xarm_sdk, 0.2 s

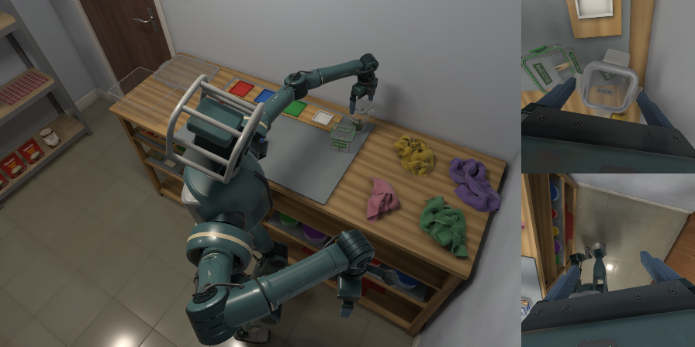R 384 -289 368, 0 0 -100, 0 -100 0, 110. L 470 627 160, 0 0 -100, 67 74 0, 110. Base. Camera 304 -641 1254, -16 61 -78, 99 14 -9
right.set_servo_cartesian([383.9, -289.0, 368.2, -180.0, 0.0, 0.0])
right.set_gripper_position(850)
left.set_servo_cartesian([469.5, 627.4, 160.3, -180.0, -0.2, 137.9])
left.set_gripper_position(850)
base.move(0.0, 0.0, 0.0)

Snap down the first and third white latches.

right.set_servo_cartesian([384.1, -288.7, 368.2, -180.0, 0.0, 0.0])
left.set_servo_cartesian([469.6, 627.7, 146.7, -179.2, -0.1, 138.2])
left.set_gripper_position(540)
base.move(-0.1, -0.1, 0.0)
